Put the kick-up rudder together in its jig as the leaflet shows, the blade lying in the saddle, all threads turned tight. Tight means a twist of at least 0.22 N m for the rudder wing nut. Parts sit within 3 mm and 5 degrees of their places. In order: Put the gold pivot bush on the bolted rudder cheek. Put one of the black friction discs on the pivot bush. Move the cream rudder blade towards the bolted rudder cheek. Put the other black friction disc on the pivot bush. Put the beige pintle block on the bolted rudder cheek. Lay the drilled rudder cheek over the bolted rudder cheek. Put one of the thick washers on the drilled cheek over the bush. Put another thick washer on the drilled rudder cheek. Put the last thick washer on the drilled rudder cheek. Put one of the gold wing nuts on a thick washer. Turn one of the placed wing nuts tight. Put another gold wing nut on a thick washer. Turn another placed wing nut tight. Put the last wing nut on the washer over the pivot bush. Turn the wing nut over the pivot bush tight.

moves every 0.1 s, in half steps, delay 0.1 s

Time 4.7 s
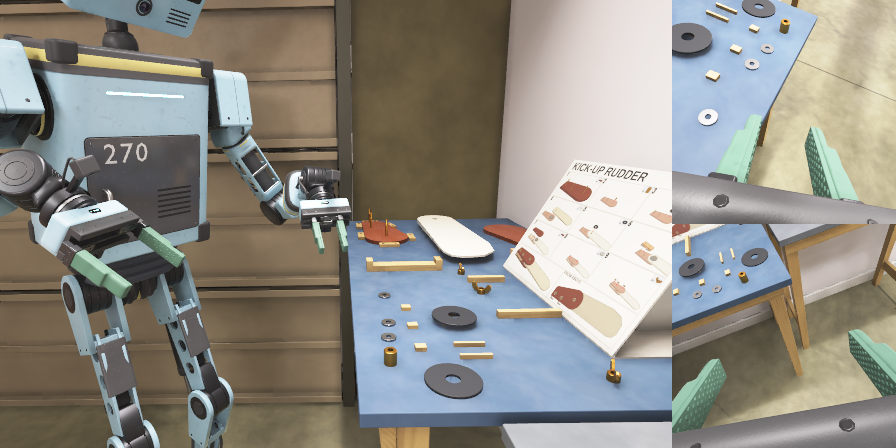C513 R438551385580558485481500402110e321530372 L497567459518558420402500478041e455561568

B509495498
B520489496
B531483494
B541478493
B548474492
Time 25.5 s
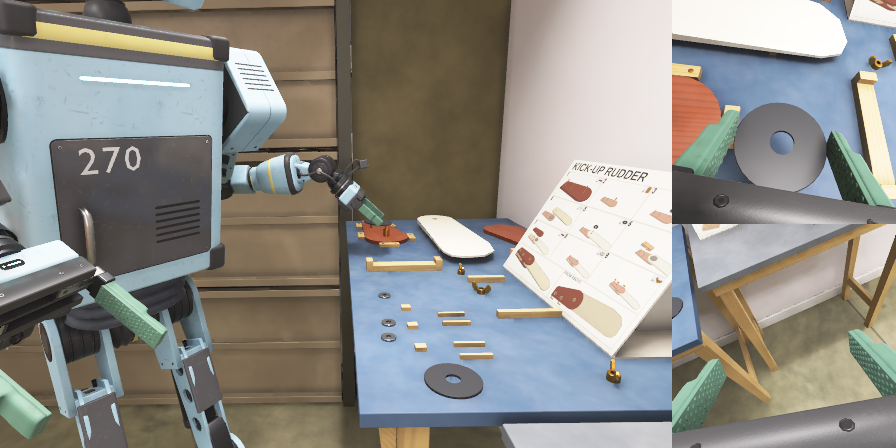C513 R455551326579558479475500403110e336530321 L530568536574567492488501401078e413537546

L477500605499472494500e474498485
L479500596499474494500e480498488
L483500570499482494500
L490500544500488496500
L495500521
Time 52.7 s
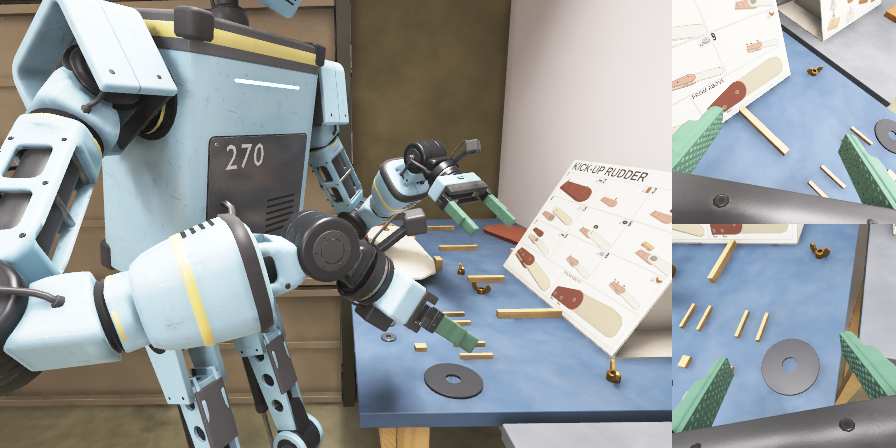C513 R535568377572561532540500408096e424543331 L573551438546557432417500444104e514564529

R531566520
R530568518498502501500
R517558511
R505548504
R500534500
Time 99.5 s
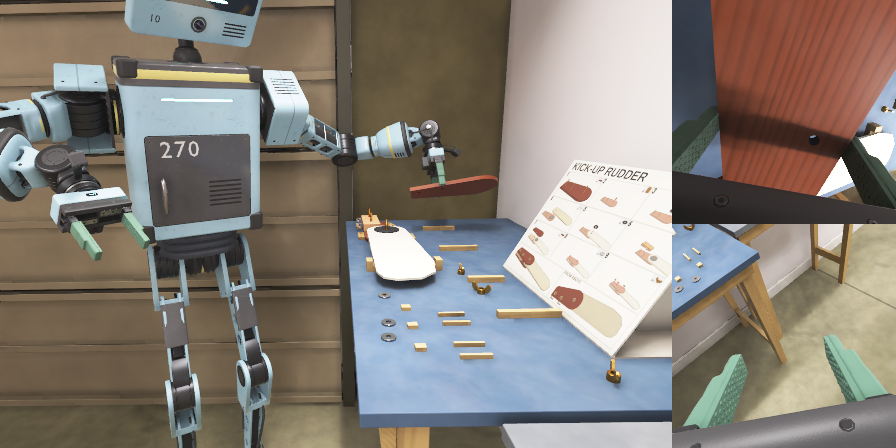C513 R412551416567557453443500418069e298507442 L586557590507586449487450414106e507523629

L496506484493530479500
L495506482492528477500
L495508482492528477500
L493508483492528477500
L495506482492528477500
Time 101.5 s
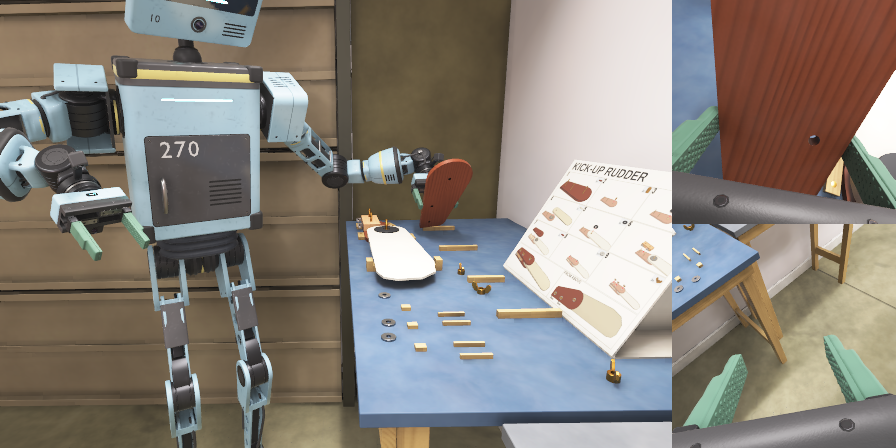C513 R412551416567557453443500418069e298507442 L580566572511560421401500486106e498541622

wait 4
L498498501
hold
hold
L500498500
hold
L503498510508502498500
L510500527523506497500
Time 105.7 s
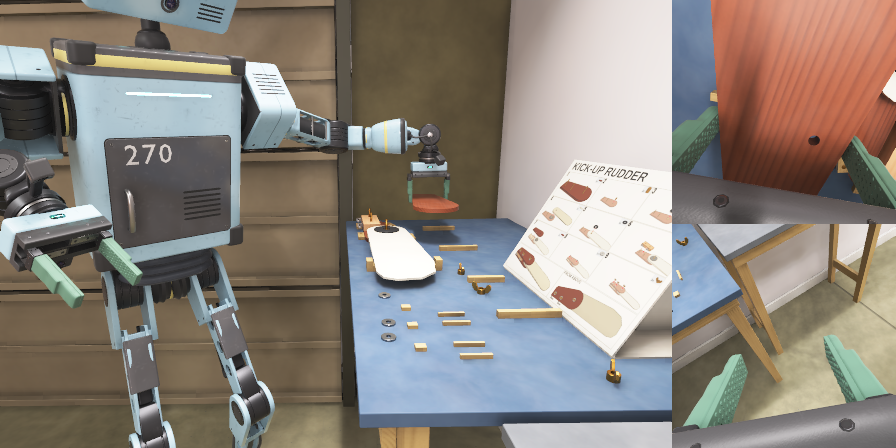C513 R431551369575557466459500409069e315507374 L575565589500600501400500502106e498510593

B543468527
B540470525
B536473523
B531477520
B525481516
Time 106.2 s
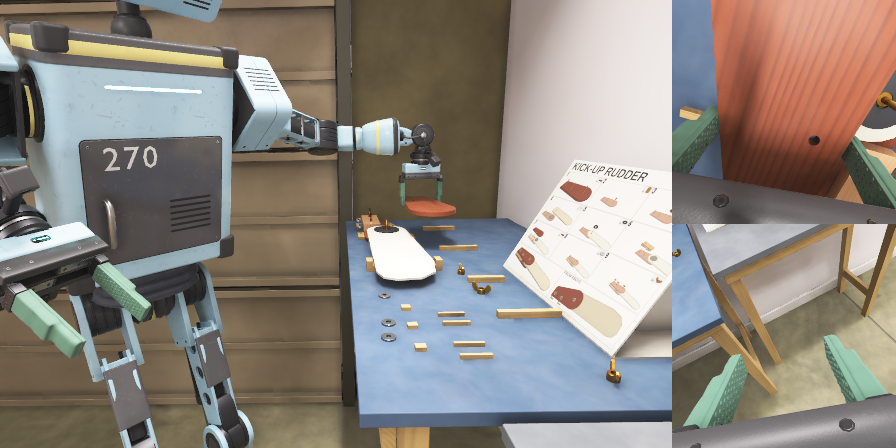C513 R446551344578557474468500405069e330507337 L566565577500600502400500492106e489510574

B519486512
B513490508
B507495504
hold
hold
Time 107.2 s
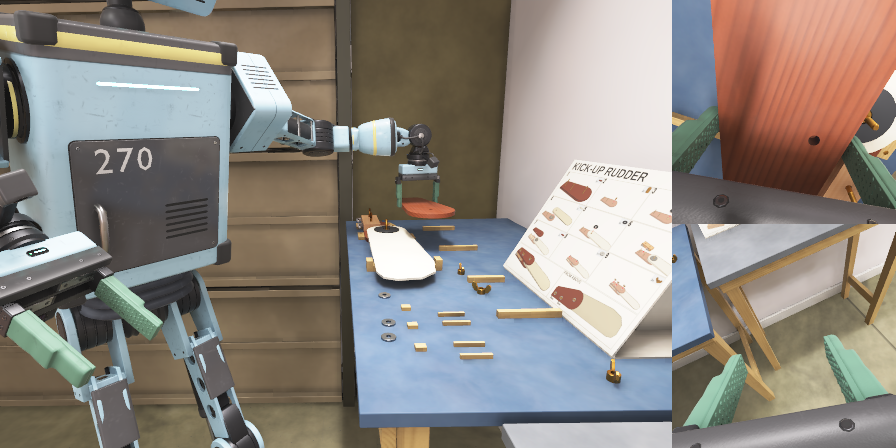C513 R453551334579557477472500404069e337507323 L563565573500600501401500488106e485511566

L439510551
L438508554
L436510555500500500500
L435510553
L435508553
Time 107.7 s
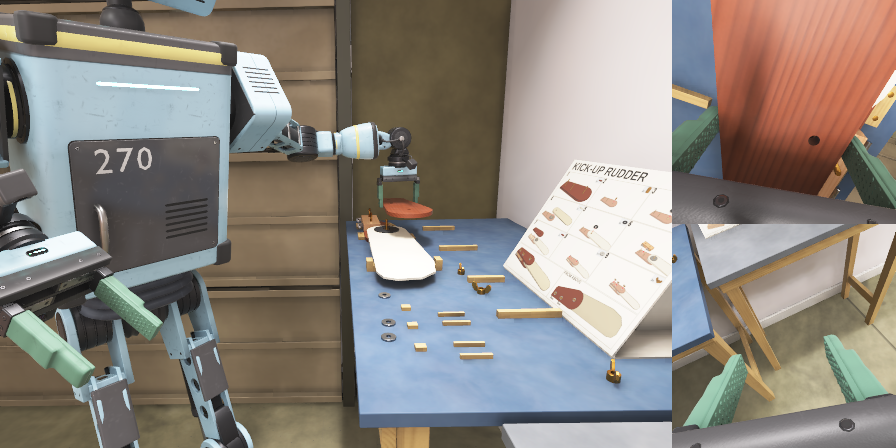C513 R453551335579557477472500404069e337507323 L548568586500600501401501488106e472515570

L441510550500502500500
L458516536
L476522520
L490514507
hold
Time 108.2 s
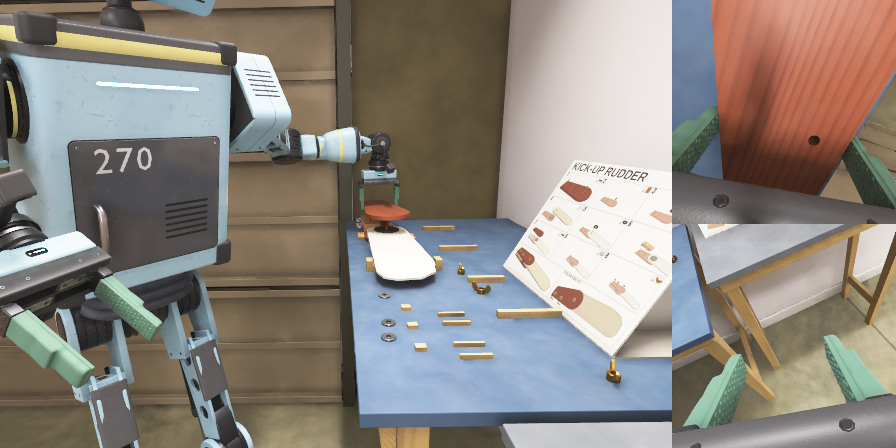C513 R453551335579557477472500404069e337507323 L535572597501600502401501489106e461517572

L502498499
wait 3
L497500499
L497504499500498500500
L498506501
L500506500
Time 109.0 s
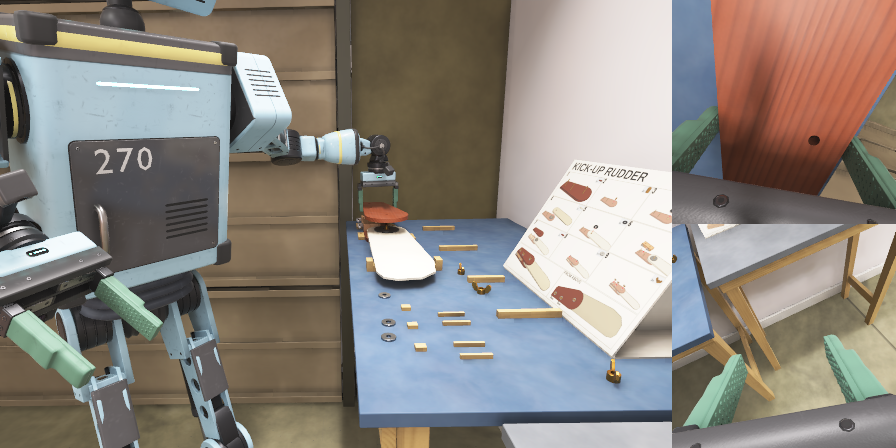C513 R453551335579557477472500404069e337507323 L534573597500600502401501488106e461517572

L500508500
L500510500
hold
hold
hold
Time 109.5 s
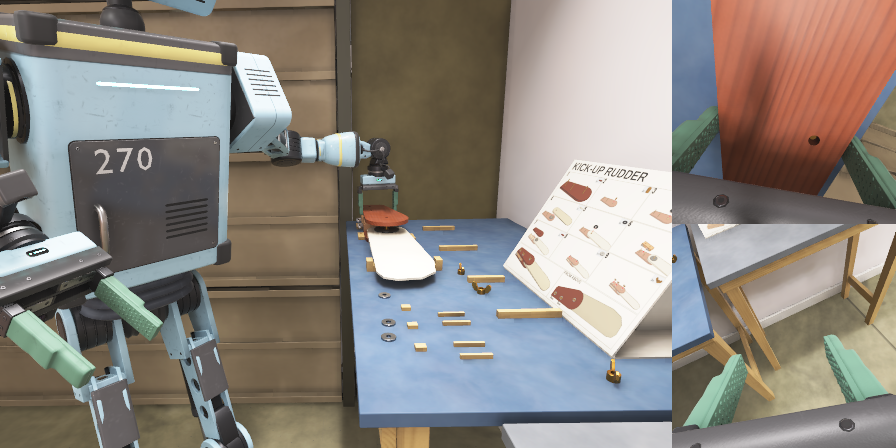C513 R453551335579557477472500404069e337507323 L534575598500600502401500488106e461518572

L501514497
L501528497
L500530500
L500522500
L500510500
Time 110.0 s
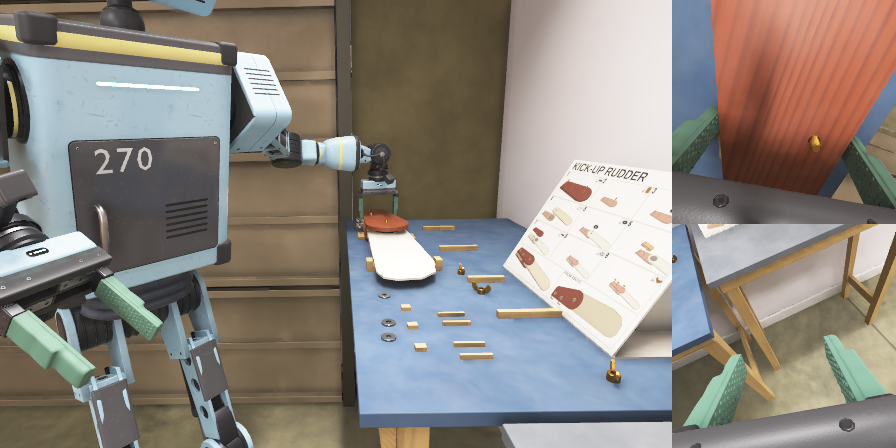C513 R453551335579557477472500404069e337507323 L535580597500600502401500488106e462519571

hold
L499500498
hold
L500502500500500500510
hold
L500500500
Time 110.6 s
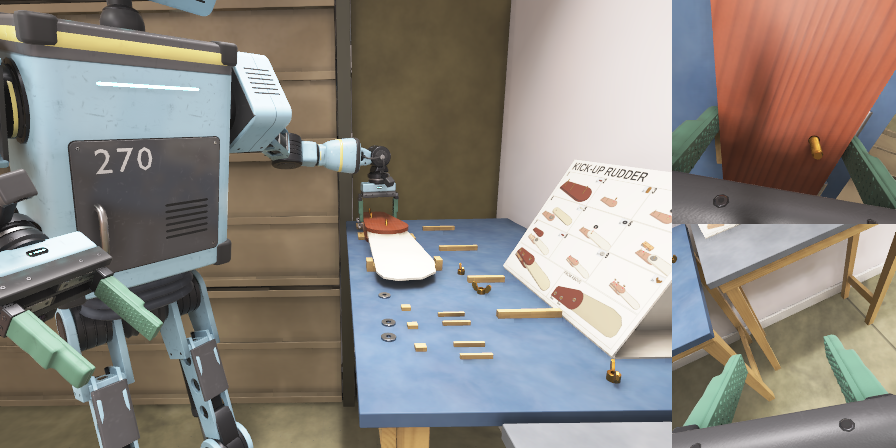C513 R453551335579557477472500404069e337507323 L534582597500600502401500488106e462520571

hold
hold
hold
L499500503
L499492512
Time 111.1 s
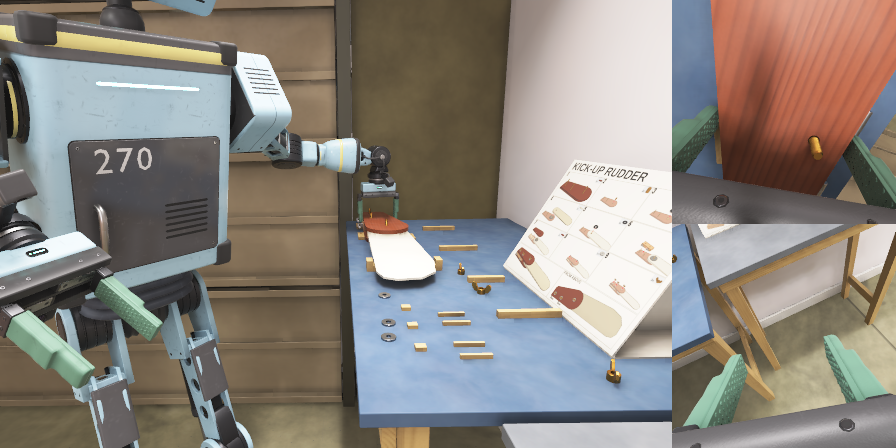C513 R453551335579557477472500404069e337507323 L534582597500600502401500488110e462520571

L497486520e504500500
L499490514
hold
hold
hold
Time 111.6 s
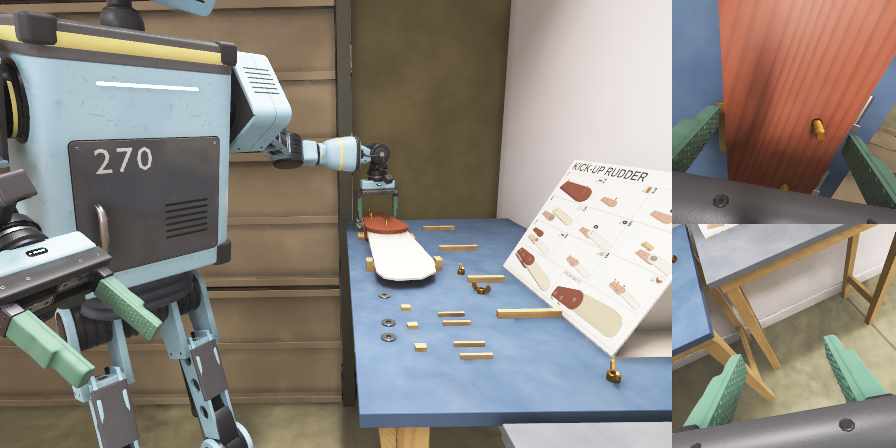C513 R453551335579557477472500404069e337507323 L534580600500600502401500488110e463519571

hold
hold
L499500503
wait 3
L500466500
L499434494497500499460
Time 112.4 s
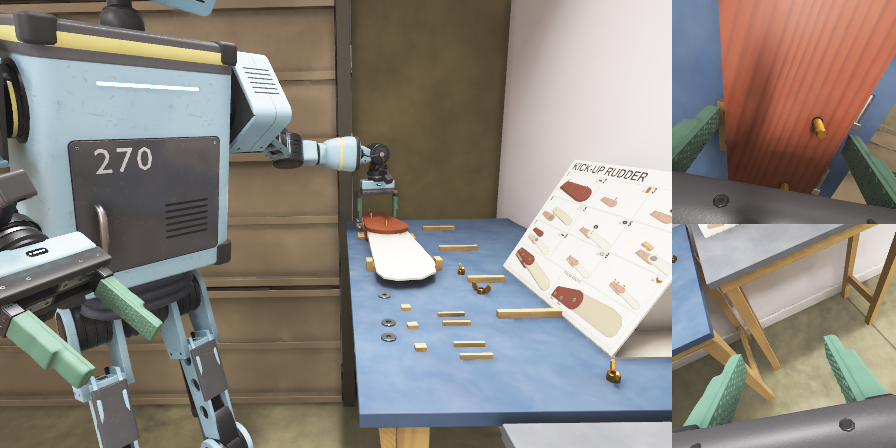C513 R453551335579557477472500404069e337507323 L534580601500600502401500488110e463519571

L495438462495500498460
L493460424490498499460
L492482402486500499460
L493496390484500500460
L492500384484500500500e483534489
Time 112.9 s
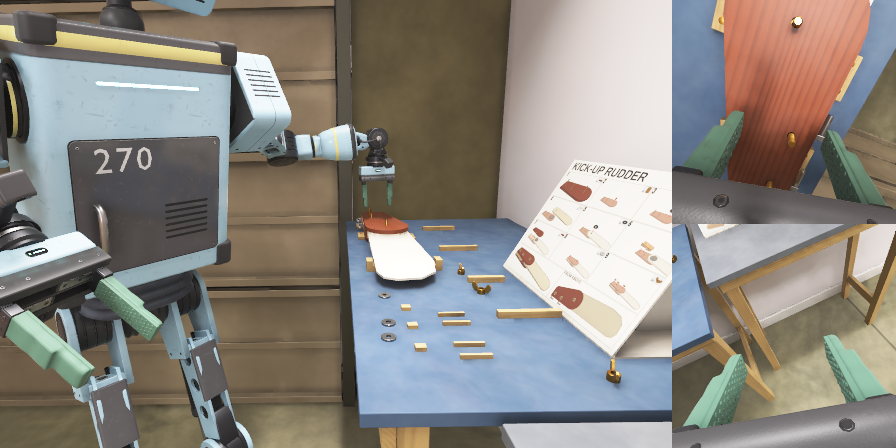C513 R453551335579557477472500404069e337507323 L533567587502600496401501488063e457518572

L492502384483500498500
L492502384483500498500
L492502384483500498500
L492502384483500498500
L493500386483500498500
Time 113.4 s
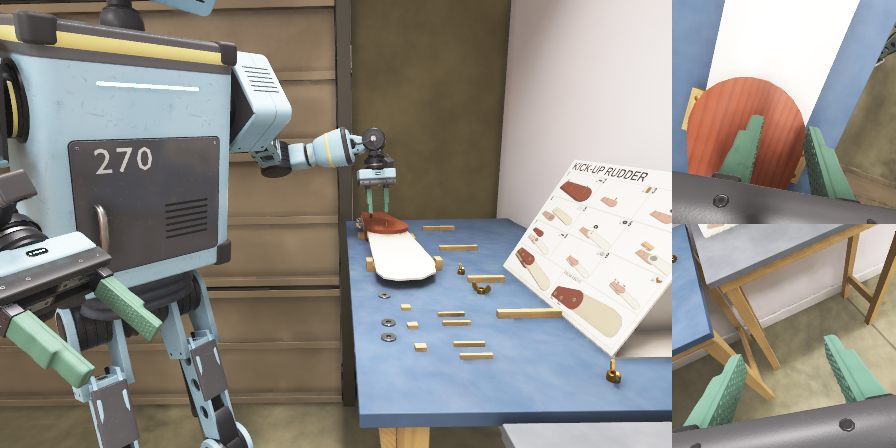C513 R453551335579557477472500404069e337507323 L530567552504598480401501487037e453528569

L493500386483500498500
L492500384483500498500
L492500384483500498500
L493500386483500498500
L493500386483498498500e520530478
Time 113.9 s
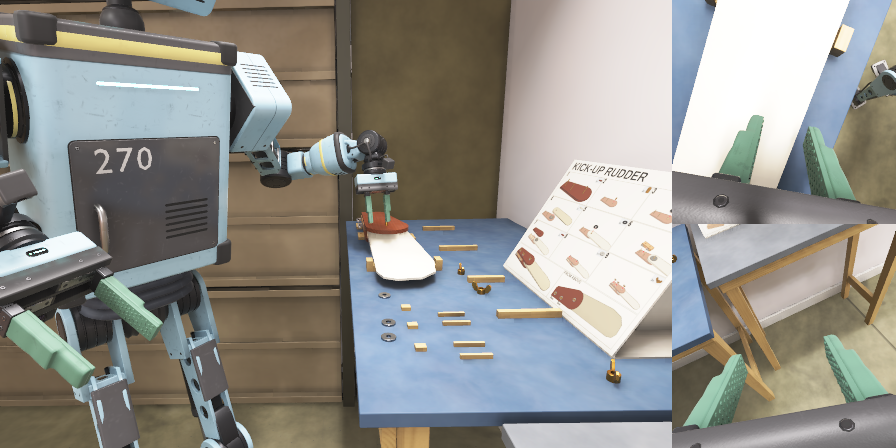C513 R453551335579557477472500404069e337507323 L528568524506594467401501487037e454533566

L493500386483500498500e522532477
L493498386483500498500e528528476
L494498387483500498500e528528476
L494498387483500498500
L492500388484500500500
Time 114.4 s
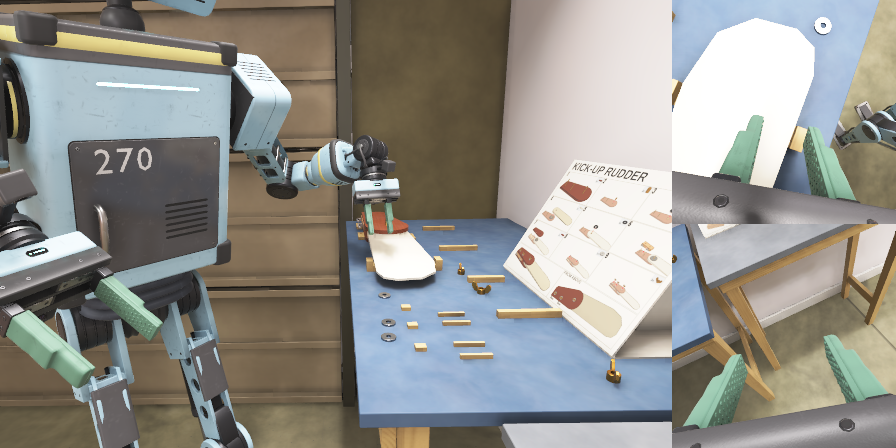C513 R453551335579557477472500404069e337507323 L526567492508588453401501486037e461541559

L492498388483500498500
L493498386483500498500
L493498386485500497500e540534451
L494498387485500497500
L494498387483500498500
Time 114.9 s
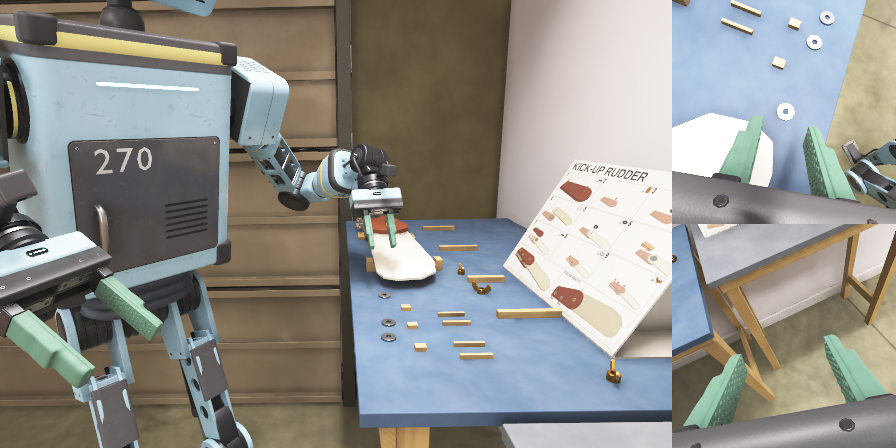C513 R453551335579557477472500404069e337507323 L524567461509580441401500486037e472548549

L494500387483500498500
L494498387483498498500
L492498388483498498500e516544416
L492498397486500499500e510540417
L494500410487500498500e506532426
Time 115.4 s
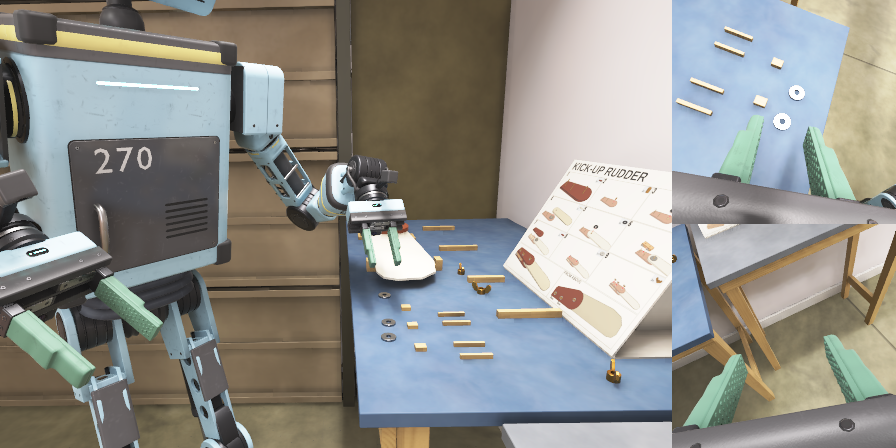C513 R453551335579558477472500404069e337507323 L521567427510569428401500485037e481561526

L497498436490500499500e502520449
L498500462495500498500
L500498484
hold
hold
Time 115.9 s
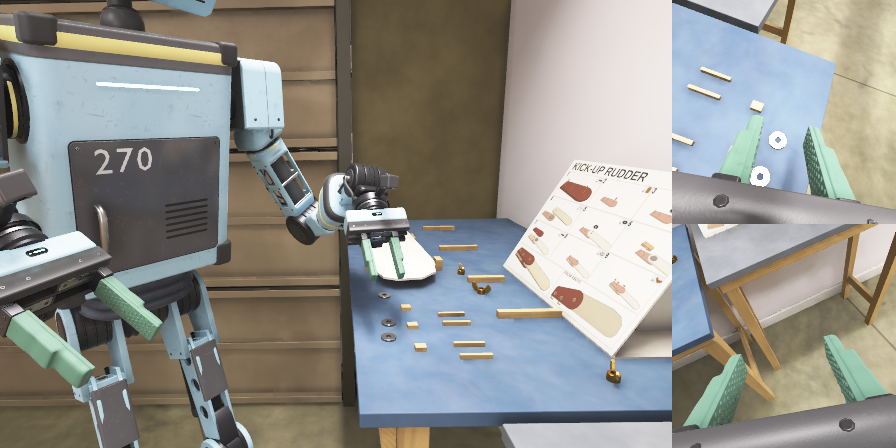C513 R453551335579557477472500404069e337507323 L520566415511565424401500486037e481563518

hold
Le517486518
Le535468536
Le543460538
Le544460535
Le542458532
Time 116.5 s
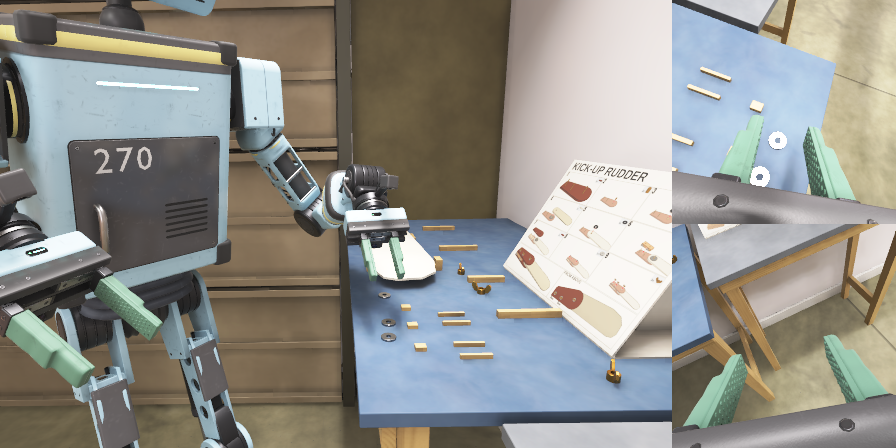C513 R453551335579557477472500404069e337507323 L520566415511565424401500485037e488558523

Le542456527
Le534460520
hold
hold
hold
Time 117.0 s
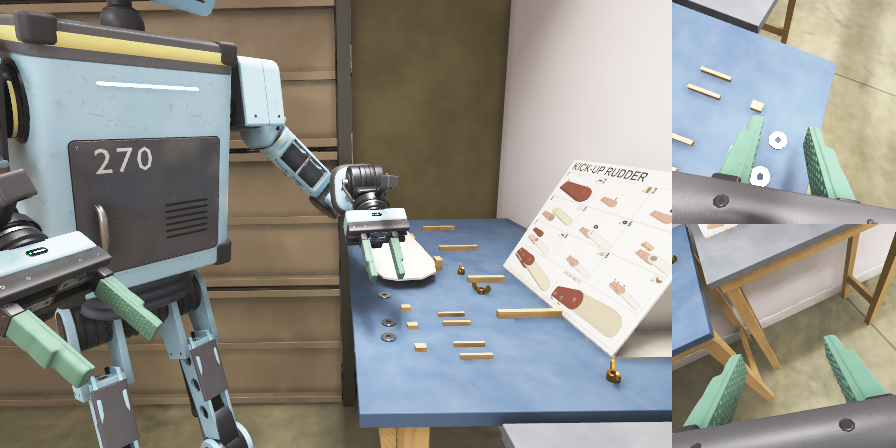C513 R453551335579557477472500404069e337507323 L520566415511565424401500485037e497548529

hold
L501526486
L502556470
L502570465498500501500
L501570468
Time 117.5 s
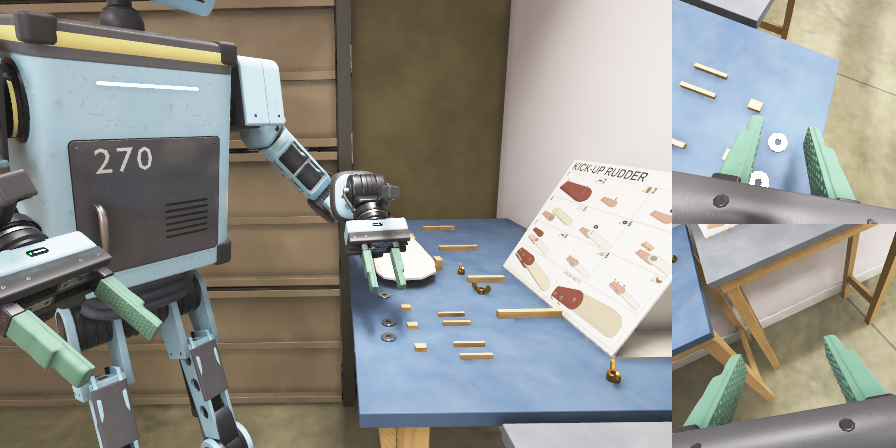C513 R453551335579557477472500404069e337507323 L520573412511565425401500486037e495552526

L499562482
L499550494
L500536500
L500522500
L500512500
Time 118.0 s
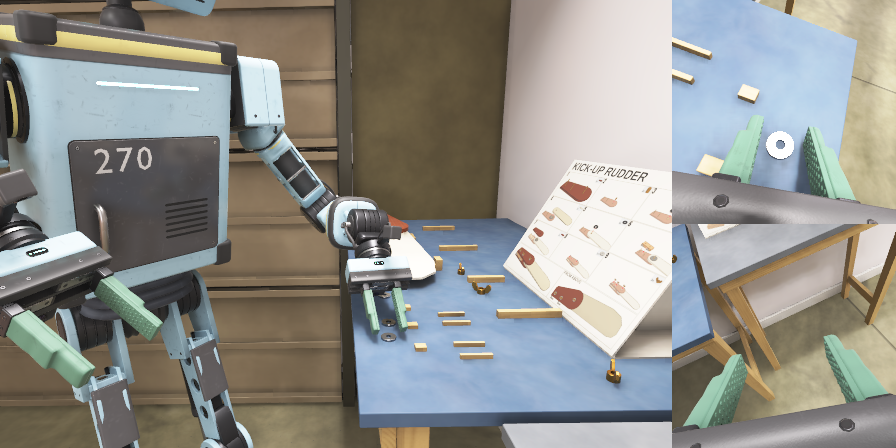C513 R453551335579557477472500404069e337507323 L520588408511564424401500486037e490557522

hold
hold
hold
L500502500
L500504500500500500463
hold
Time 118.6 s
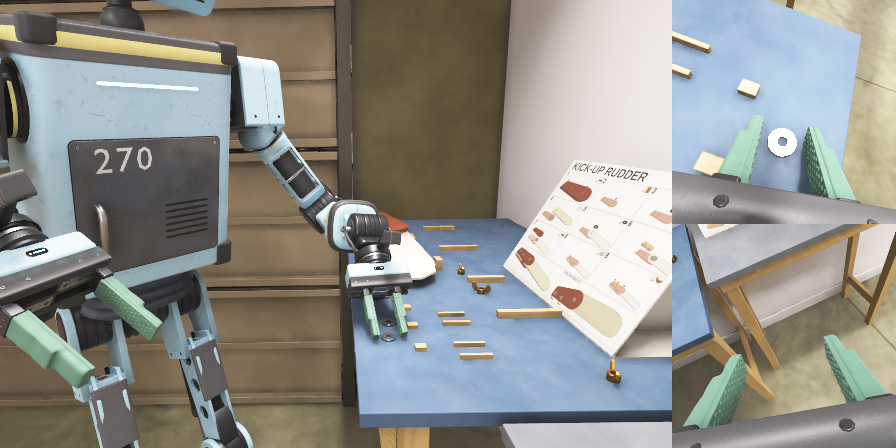C513 R453551335579557477472500404069e337507323 L520590408511564424401500486037e490557522

hold
hold
hold
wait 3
L502476499
L501448502
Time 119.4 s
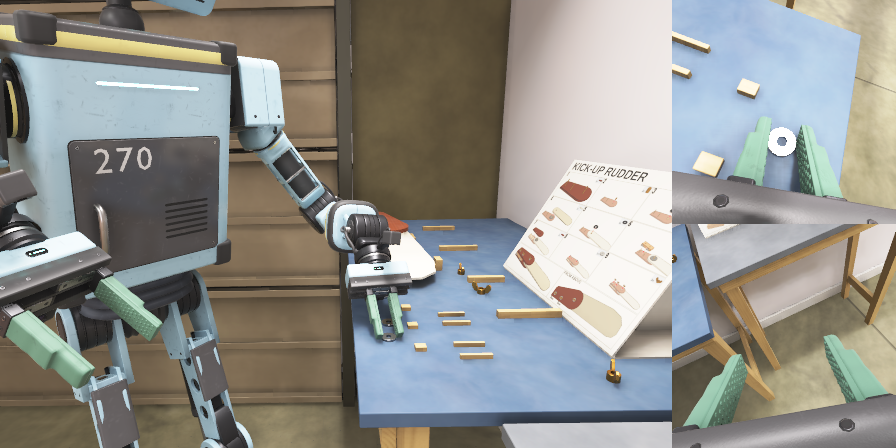C513 R453551335579557477472500404069e337507323 L520589408511564424401500486024e490557522

L503424501
L508416502500498500500
L532424505500494500500
L558440507500490500500
L576464511500486500500
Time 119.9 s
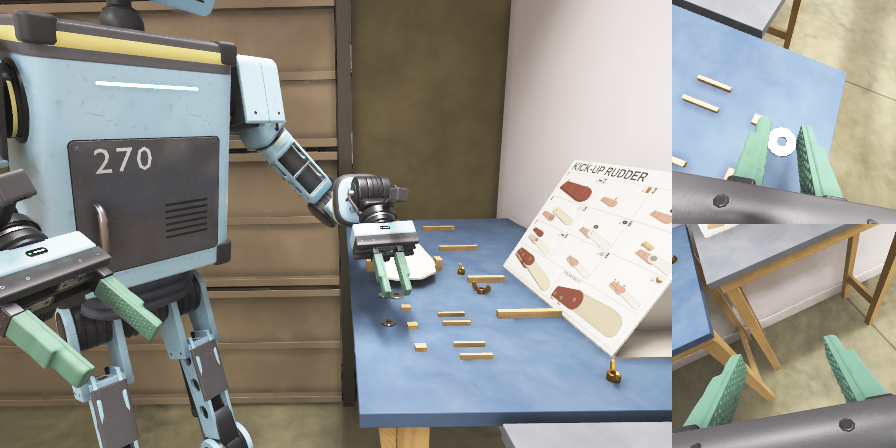C513 R453551335579557477472500404069e337507323 L525569408514564424402500482024e496553522

L582486513500484500500
L570496512500486500500
L549498507500490500500
L527500504
L507500501499498498500
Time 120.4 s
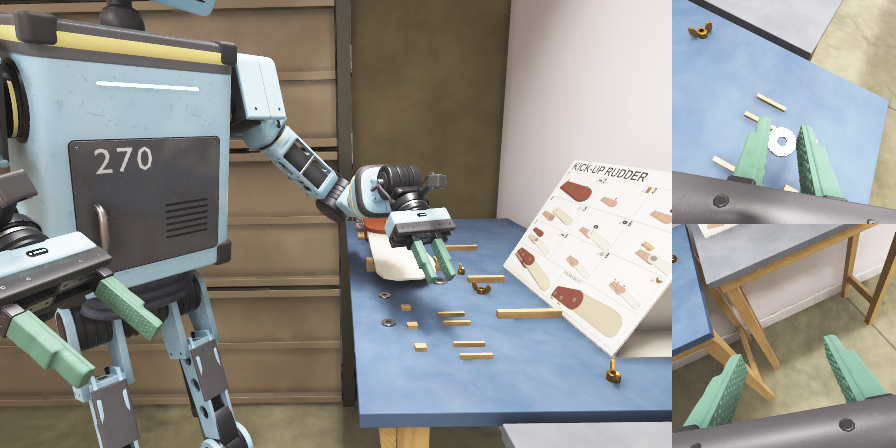C513 R453551335579557477472500404069e337507323 L543566411522564427404500471024e501549520

L500498500
hold
L500500500
hold
B500501502
B500503510
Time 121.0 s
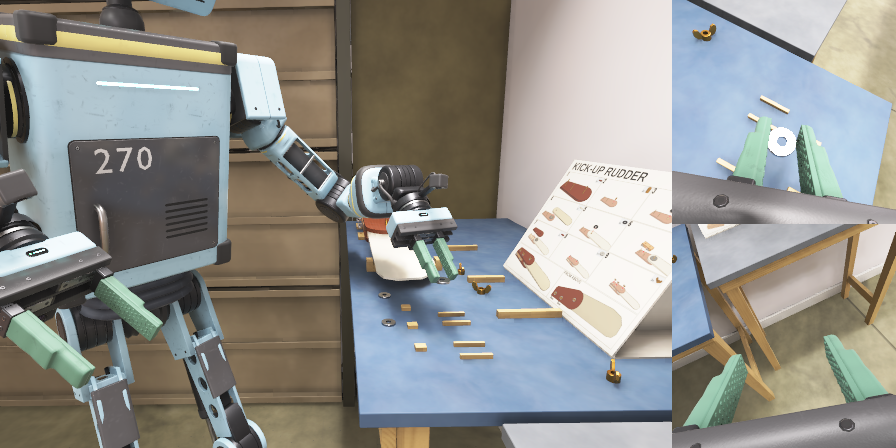C513 R453551335579557477472500404069e337507323 L543566411523564427404500471024e501549520

B500506520
B500510531
B499513541
B499515550
B500517557
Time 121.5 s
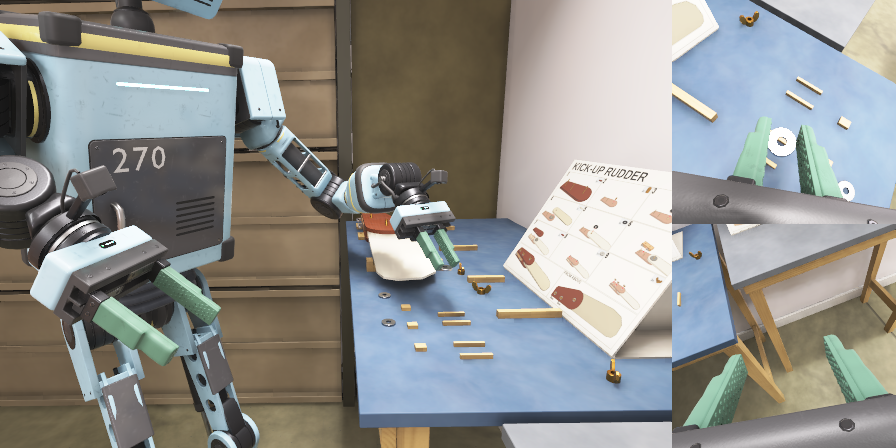C513 R468551345581557486483500401069e351507321 L550566430531564429408500460024e497549532

B500520564
B499522570
B499523574
B499523577
B498524578
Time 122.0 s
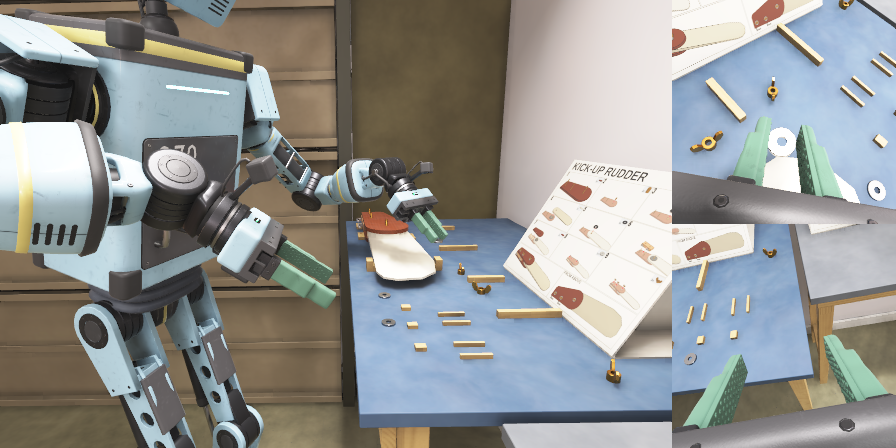C513 R500551375581557508509500400069e392507321 L557566479548564440422500438024e480549561

B498524577
B499523576
B499522573
B499521569
B499519563
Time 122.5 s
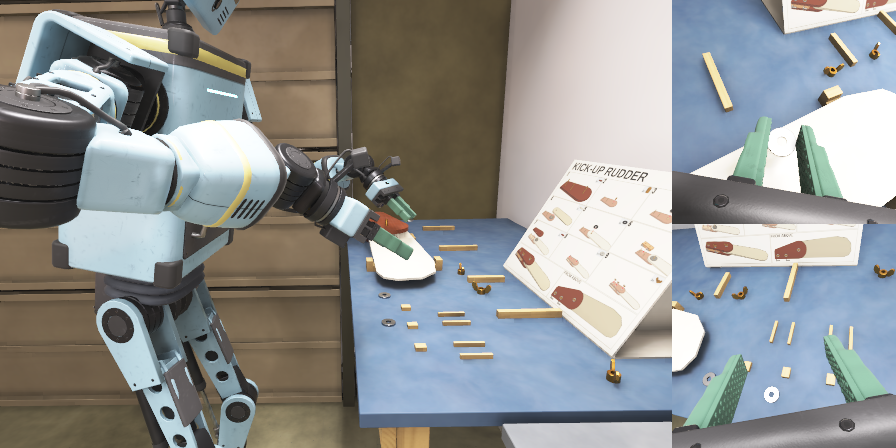C513 R525551416576558531537500407069e437507334 L549566532563564456443500418024e452549590

B500516556
B500514547
B500512538
B500509528
B500505518
